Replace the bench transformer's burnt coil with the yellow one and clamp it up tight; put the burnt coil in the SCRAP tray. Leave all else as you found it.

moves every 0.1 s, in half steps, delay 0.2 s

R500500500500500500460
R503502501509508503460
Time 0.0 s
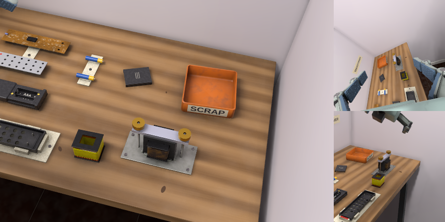C552 R448597353584553513491536407138e422528270

R505506503523518507460
R511510503542536511460
R518514503560554516460
R523520505571566518460
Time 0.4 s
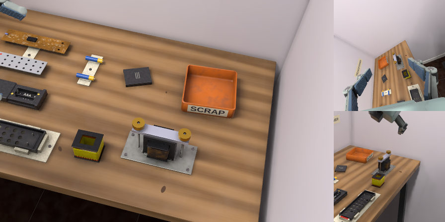C552 R449598354583555510476551417101e422528272

R525524506574570520460
R528524508571574518468
R530526507571578516500
R530530507568582515500
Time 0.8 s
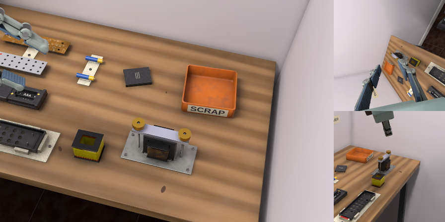C552 R454602355578563501441574468050e422528275

R530530509565582512500
R535530509561584511500
R537532509559588512500
R537532509558590510500
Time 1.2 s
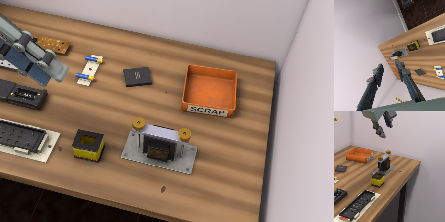C552 R461609357567573489438564546040e422529281

R537534509553590508500
R537534509551594506500
R538536513546594506500
R540536512544596506500
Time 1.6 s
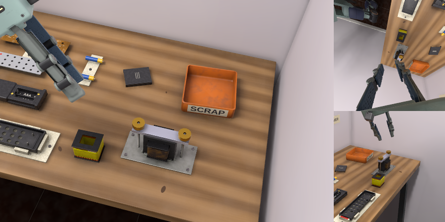C552 R469616359550585481486529595040e424531288

R542536511542598507500
R541536509538598506500
R542538511535598505500
R542538513534600506500
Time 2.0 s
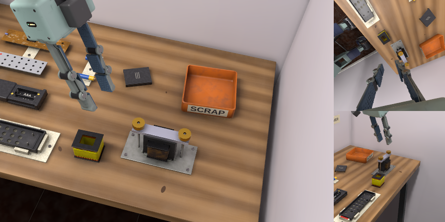C552 R479625362527594480564498577040e428535298

R544538513532602508500
R544540513528600509500
R542538513527596510500
R535532511522584509500
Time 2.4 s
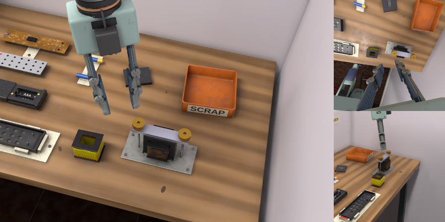C552 R488633365511599488598492519040e433538303

R525522506515560506500
R515514506509534503500
R505506503504512501500
R502500499
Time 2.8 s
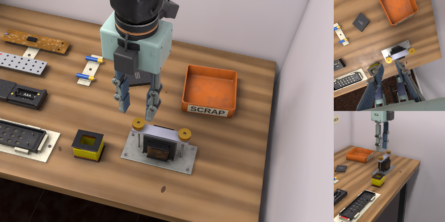C552 R495639367500600500592500462040e438541308

hold
R500500500500500500500
R500510500
R499524503
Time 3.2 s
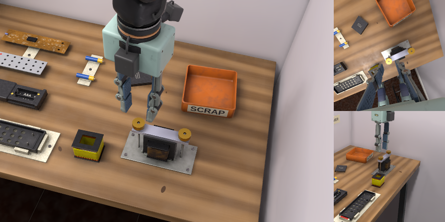C552 R495639367500600500592500461040e438541307

R499534504
R499536503
R498532501
R500528500
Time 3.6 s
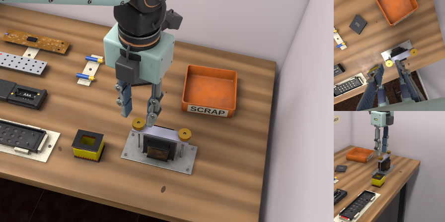C552 R495646368500600500592500461040e439542310

R500520500
hold
hold
R500500500500500500494
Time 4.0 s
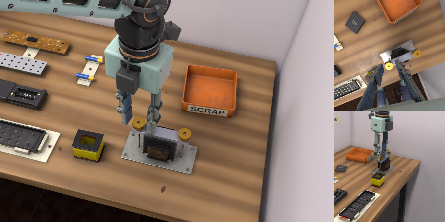C552 R495650368500600500592500461040e439543312

R500504500
R500504500500500500460
R500502500
hold
hold
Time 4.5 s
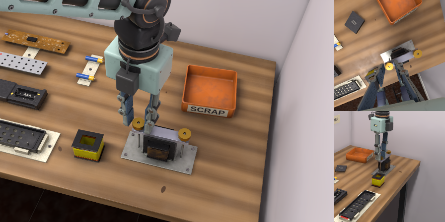C552 R495651368500600500592500461024e439544312

hold
hold
R500502500500492500500
R500502500500452500500
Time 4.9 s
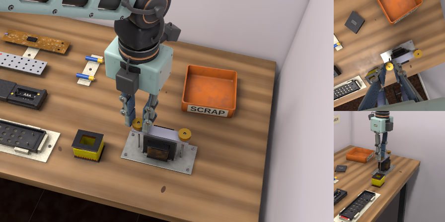C552 R495651368500600500592500461023e439544312

R500502500500410500500
R500502500501392502500
R500502500501388502500
R500502500501390502500
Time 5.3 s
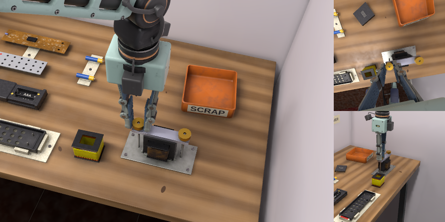C552 R495651368500600500600500505023e442543309

R500502500499390503500
R500502500499390503500
R500502500499390503500
R500502500501388502500
